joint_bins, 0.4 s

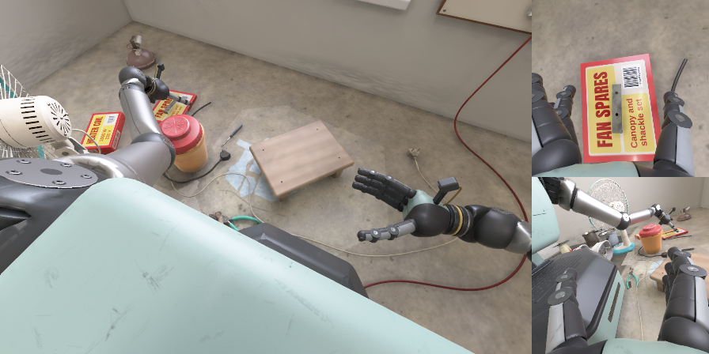R joints 48 68 -73 119 -24 48 151, 361 -71 289, -23 97 -7, 95 21 -25, 126, tips 0 -75 145, 23 74 147, 0 74 147, -23 74 147. L joints 37 25 58 48 -17 -59 43, 615 732 68, 60 17 -79, 6 -98 -17, 126, tips 0 76 145, 23 -102 129, 0 -74 147, -23 -98 133. Torso joints 8. Camera 111 30 717, 44 22 -87, 45 -89 0

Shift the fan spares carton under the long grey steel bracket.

128 128 128 128 128 128 128 255 128 128 128 128 128 128 128 128 128 128 128 128 130 129 122 123 130 134 125 255 128 128 128 128 128 128 128 128 128 128 128 128 128
